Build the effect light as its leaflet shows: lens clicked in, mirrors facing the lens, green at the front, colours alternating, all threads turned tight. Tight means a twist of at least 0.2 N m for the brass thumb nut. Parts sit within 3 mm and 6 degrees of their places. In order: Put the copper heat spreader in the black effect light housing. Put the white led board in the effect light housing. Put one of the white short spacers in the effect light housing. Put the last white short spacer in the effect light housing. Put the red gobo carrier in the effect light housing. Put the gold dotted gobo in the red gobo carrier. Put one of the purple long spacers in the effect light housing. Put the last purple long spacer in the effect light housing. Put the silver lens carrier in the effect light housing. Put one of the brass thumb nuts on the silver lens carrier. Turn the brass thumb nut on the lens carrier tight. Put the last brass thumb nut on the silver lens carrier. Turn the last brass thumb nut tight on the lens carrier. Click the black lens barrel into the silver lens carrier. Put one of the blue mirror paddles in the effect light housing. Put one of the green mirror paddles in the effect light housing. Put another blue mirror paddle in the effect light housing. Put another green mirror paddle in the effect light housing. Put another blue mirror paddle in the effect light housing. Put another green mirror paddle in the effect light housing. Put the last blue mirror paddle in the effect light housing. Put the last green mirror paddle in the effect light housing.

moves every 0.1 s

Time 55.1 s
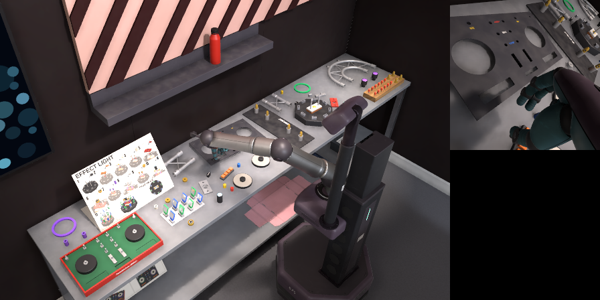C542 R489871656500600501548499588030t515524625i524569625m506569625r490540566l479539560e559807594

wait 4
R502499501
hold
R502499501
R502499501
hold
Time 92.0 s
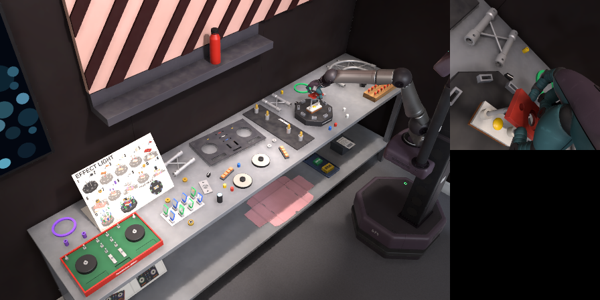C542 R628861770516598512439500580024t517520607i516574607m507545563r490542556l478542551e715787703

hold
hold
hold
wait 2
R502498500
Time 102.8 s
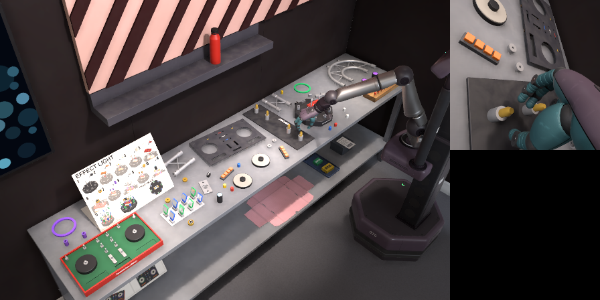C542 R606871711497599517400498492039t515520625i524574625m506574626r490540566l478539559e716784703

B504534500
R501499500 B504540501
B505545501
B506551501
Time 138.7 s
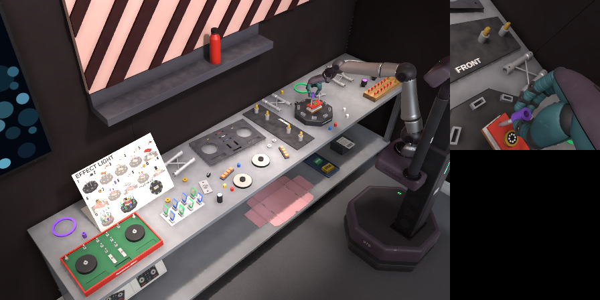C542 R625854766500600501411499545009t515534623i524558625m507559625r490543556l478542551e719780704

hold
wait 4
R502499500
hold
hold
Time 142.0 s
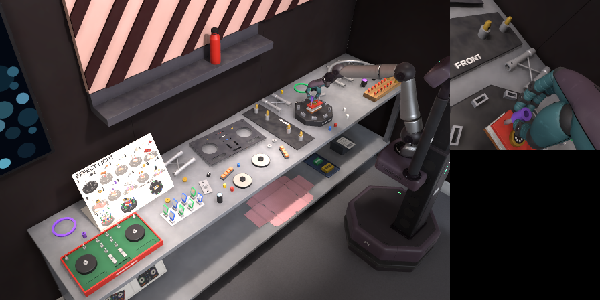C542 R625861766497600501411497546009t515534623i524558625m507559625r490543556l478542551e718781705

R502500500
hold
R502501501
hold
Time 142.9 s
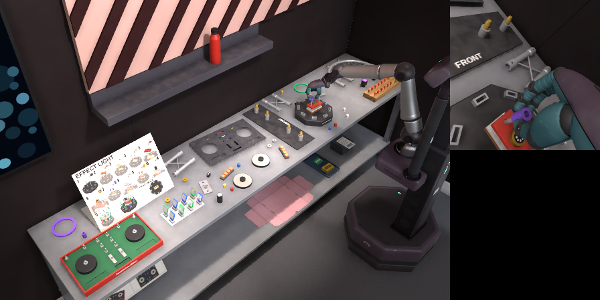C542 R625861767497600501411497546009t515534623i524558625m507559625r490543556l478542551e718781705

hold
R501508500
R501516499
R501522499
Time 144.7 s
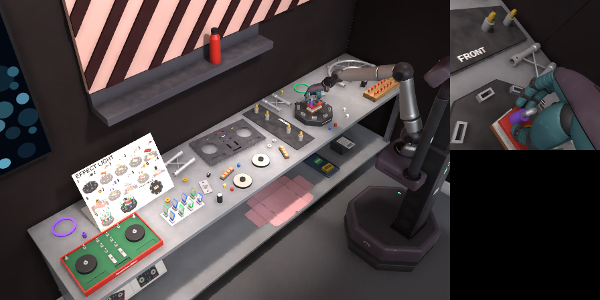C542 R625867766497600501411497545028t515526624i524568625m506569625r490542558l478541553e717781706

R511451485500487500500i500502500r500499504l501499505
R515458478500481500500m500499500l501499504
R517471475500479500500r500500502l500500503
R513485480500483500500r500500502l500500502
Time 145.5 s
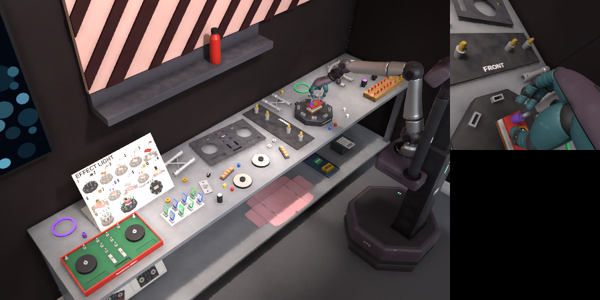C542 R630852758497600501402497522032t515523624i524570625m506570625r490540565l478540559e727778703

hold
hold
B500502500
B500505500
B501509500
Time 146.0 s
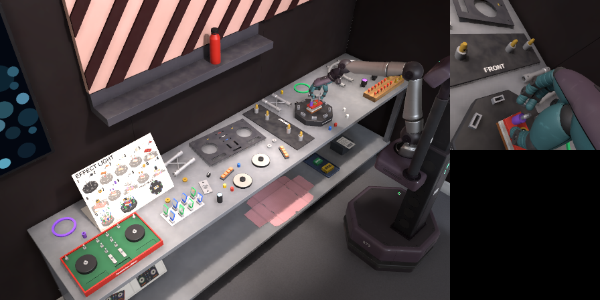C542 R630852757497600500402497522032t515523624i524570625m506570625r490540566l479539560e726778702

B501513500
B501516500
B501520500
B501523500
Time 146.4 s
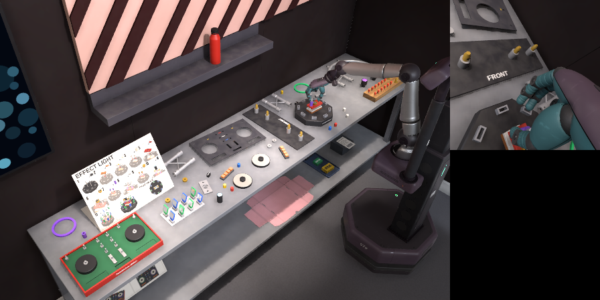C542 R624852753497600500402497522032t515523624i524570625m506570625r490540566l479539560e721778698

B501527500
B502530500
B502534500
B502537500
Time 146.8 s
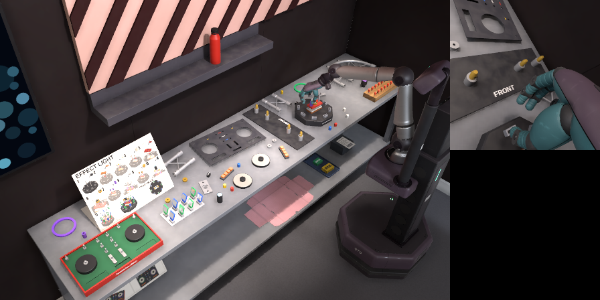C542 R613852744497600500402497522032t515523624i524570625m506570625r490540566l479539560e711778690

B502540500
B502543500
B502546500
B503549500
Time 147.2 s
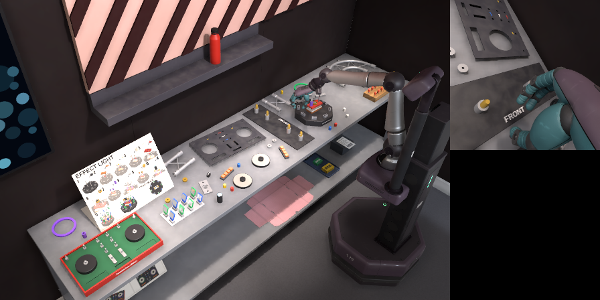C542 R598852733497600500402497522032t515523624i524570625m506570625r490540566l479539560e697778679

B503552500
B503555500
B503557500
B503560500
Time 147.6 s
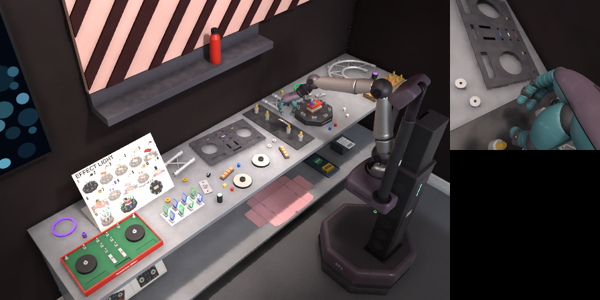C542 R580852718497600500402497522032t515523624i524570625m506570625r490540566l479539560e679778665

B503562500
B504564500
B504566500
B504568500
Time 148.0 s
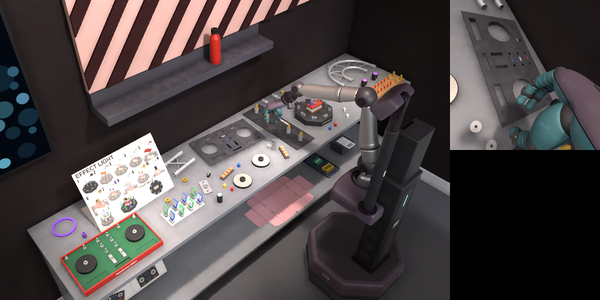C542 R558852701497600500402497522032t515523624i524570625m506570625r490540566l479539560e657778648

B503570500
B504572500
B504573500
B504574500
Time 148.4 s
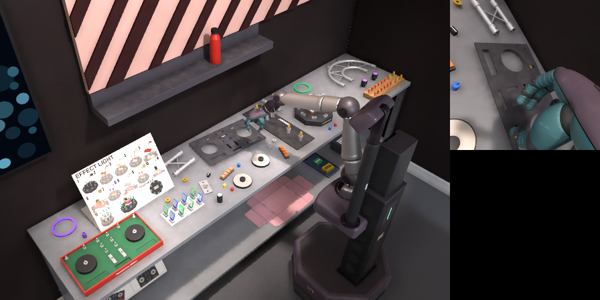C542 R533852682497600500402497522032t515523624i524570625m506570625r490540566l479539560e633778629

B504575500
B504576500
B504577500
B504577500
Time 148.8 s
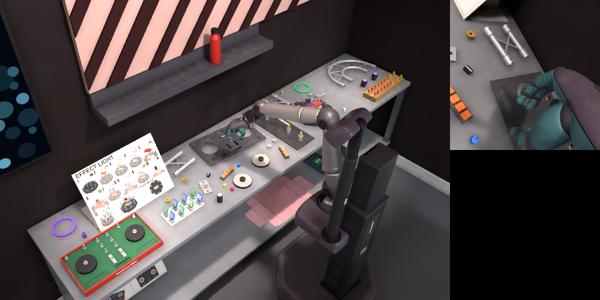C542 R508852661497600500402497522032t515523624i524570625m506570625r490540566l479539560e608778609

B504577500
B504578501
B504578500
B504578500
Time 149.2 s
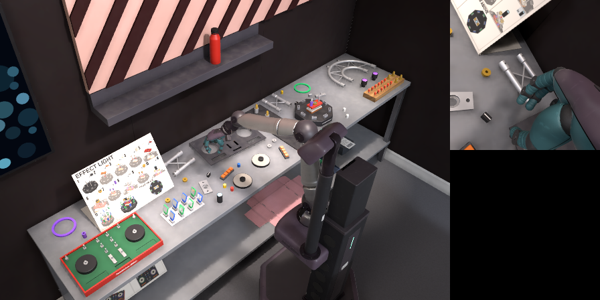C542 R482852641497600501402497522032t515523624i524570625m506570625r490540566l479539560e581778588

B504577500
B504577500
B504576500
B504575500
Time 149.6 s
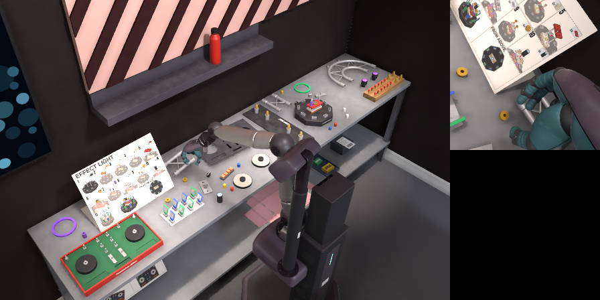C542 R456852620497600500402497522032t515523624i524570625m506570625r490540566l479539560e556778568

B504574500
B504574500
B504572500
B504570500
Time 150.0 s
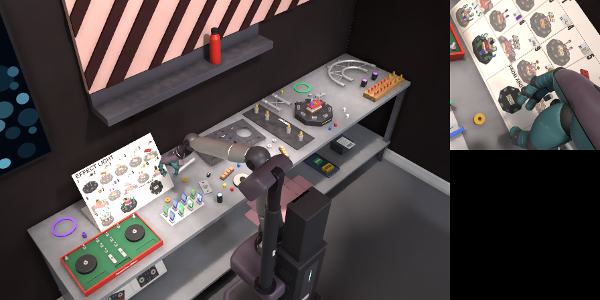C542 R431852601498600501402497522032t515523624i524570625m506570625r490540566l479539560e531778548

B504569500
B504567500
B504565500
B503563500
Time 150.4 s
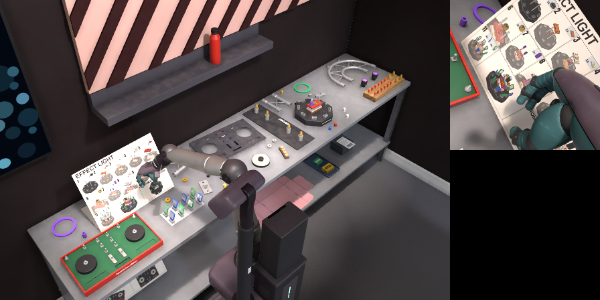C542 R409852583497600500402497522032t515523624i524570625m506570625r490540566l479539560e508778530

B503561500
B503558500
B503555500
B503553500
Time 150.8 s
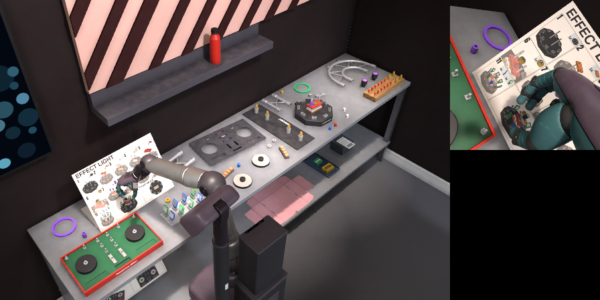C542 R389852568498600500402497522032t515523624i524570625m506570625r490540566l479539560e488778515

B503550500
B502547500
B502544500
B502541500
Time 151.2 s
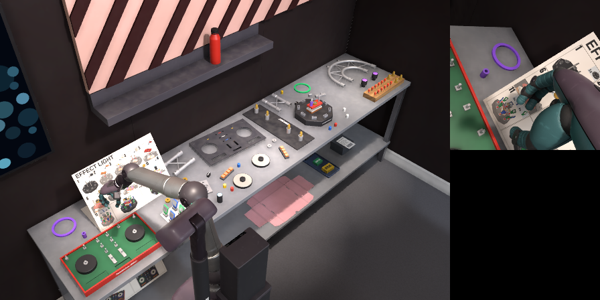C542 R374852556497600501402497522032t515523624i524570625m506570625r490540566l479539560e472778502

B502538500
B502535500
B502532500
B502528500
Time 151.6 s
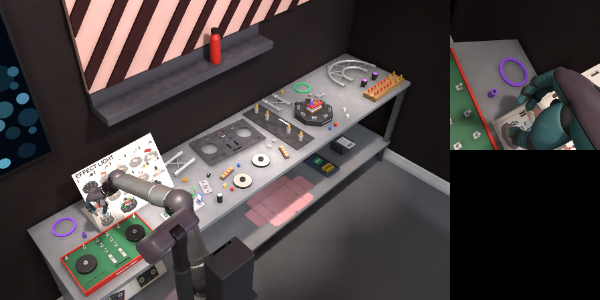C542 R362852547498600501402497522032t515523624i524570625m506570625r490540566l479539560e460778493

B501524500
B501521500
B501517500
B501514500
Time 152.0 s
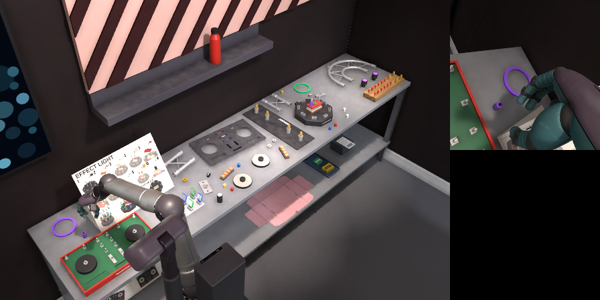C542 R356852541498600501402497522032t515523624i524570625m506570625r490540566l479539560e453778487

B500510500
B500506500
hold
hold
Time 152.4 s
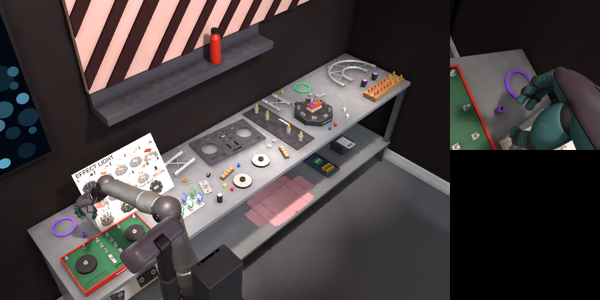C542 R354852540497600500402497522032t515523624i524570625m506570625r490540566l479539560e451778485

hold
hold
R494507502500497500500
R487516505500493500500
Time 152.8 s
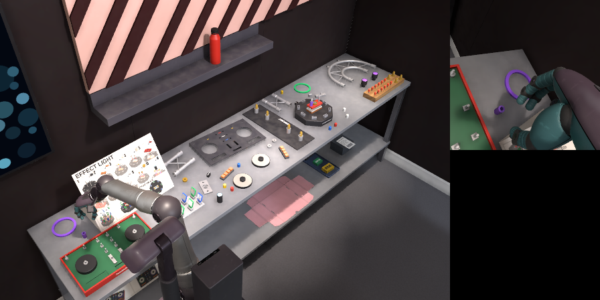C542 R353853540498600500402498521032t515523624i524570625m506570625r490540566l479539560e450778485

R477530509500488499500
R471541512500485499500
R468549513500484499500
R470551512500485500500
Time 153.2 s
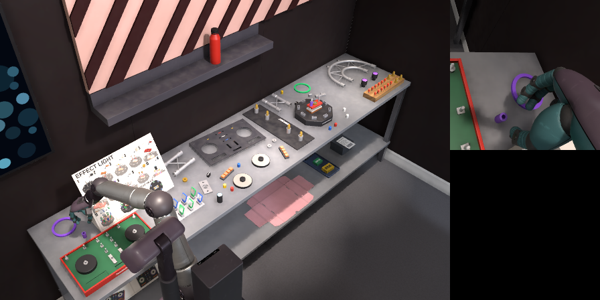C542 R344866544499600500400499505032t515523624i524570625m506570625r490540566l479539560e442784496

R477545508500488500500
R485536505
R493523502
hold
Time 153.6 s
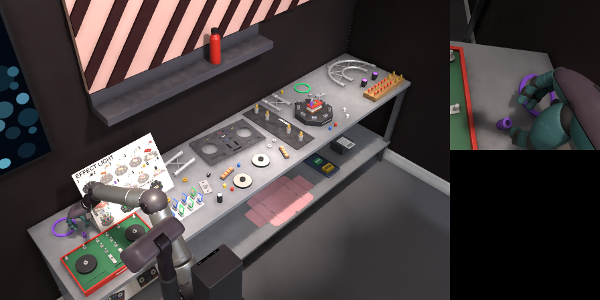C542 R339877546499600500400499497032t515523624i524570625m506570625r490540566l479539560e436791505

hold
hold
hold
hold
R502507501500499500500
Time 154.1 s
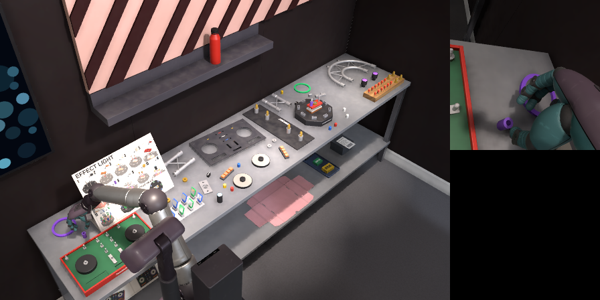C542 R339878546499600500400499497032t515523624i524570625m506570625r490540566l479539560e435791506

R502516501
R503525501
R502529501
R502528501
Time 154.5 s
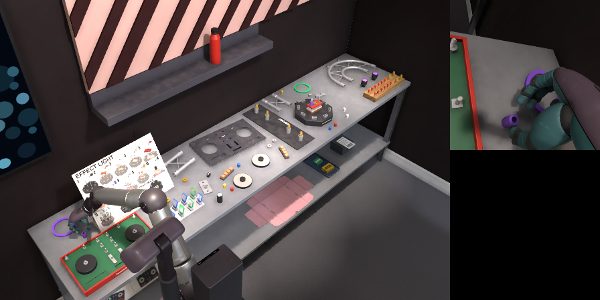C542 R339884546499600500400499496032t515523624i524570625m506570625r490540566l479539560e434793509

R501525500
R501516499
hold
hold
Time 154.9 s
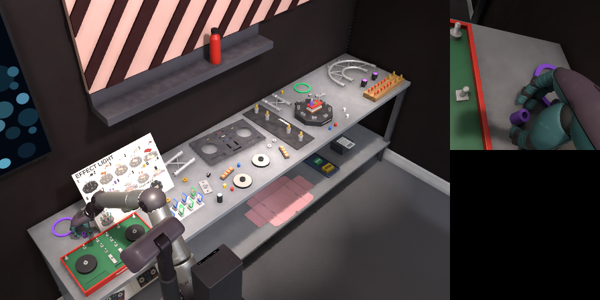C542 R339890546499600500400499496032t515523624i524570625m506570625r490540566l479539560e433795511

hold
hold
Rt500510500i500488500m500488500
hold
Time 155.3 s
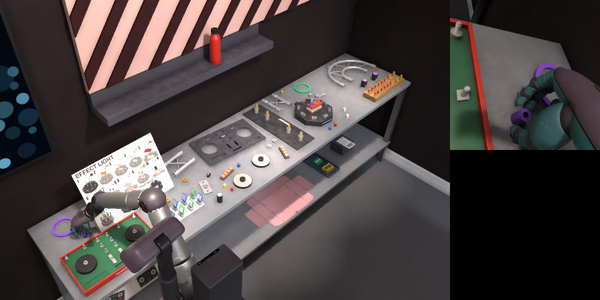C542 R339891546499600500400499496022t515528624i524565626m506564626r490540566l479539560e433795511

Rt500510501i499489500m500489500
Rt500502501
Rt500499500i500499500m500499500
Rt500505497i499497498m500497498r500500499l500500499
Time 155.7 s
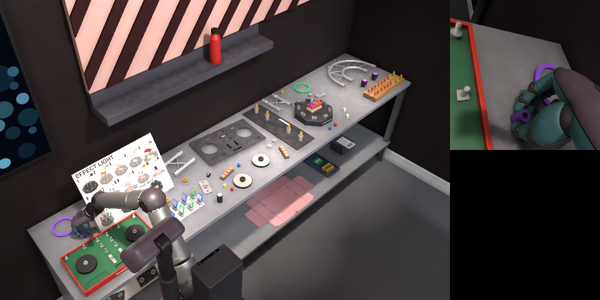C542 R339891546499600500400499496012t515531625i524558626m506558626r490540566l479539560e433795511

Rt501511496i499495498m500495497r500500497l500500497
R501498500t501514495i499494498m500495497l501500497
R501490500t501512496r500500497
R502479500t501512496i499494498m500494498r500500497l501501497
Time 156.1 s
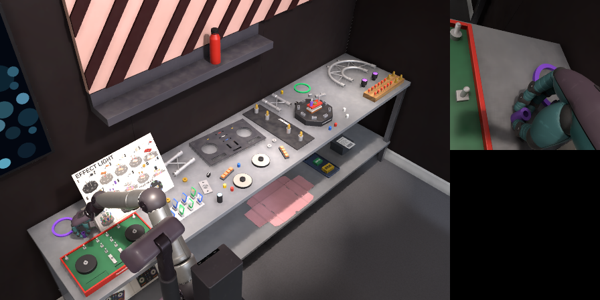C542 R339889546499600500400499496009t516534623i524558625m506558625r490540562l479539557e433795511

R505464497i499493498
R509453494r500500497l500500498
R515442491r500500497l500500498
R520436488
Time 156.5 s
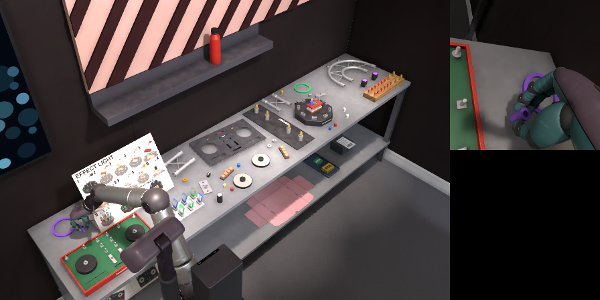C542 R342875544499600500400499496009t516534623i524557625m507558625r490540559l479539554e437790506

R522435486
R522439486r500501498l500501498
R519451488
R515463491
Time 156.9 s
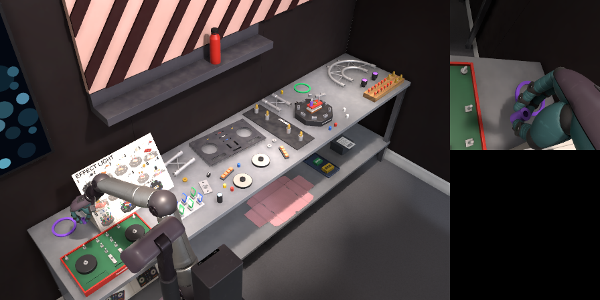C542 R348857540499600500400499496009t516534623i524557625m507558625r491541557l479540551e445783496

R510477494r499501499l500501499
hold
hold
Rr500502499l500501500
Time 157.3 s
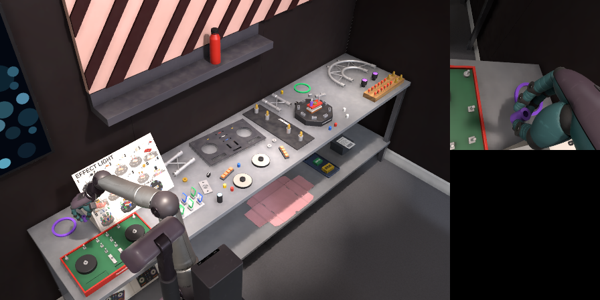C542 R350853539499600500400499496009t516534623i524557625m507558625r490542556l478542551e448781494

hold
hold
B500499500
B500495500
B500490500
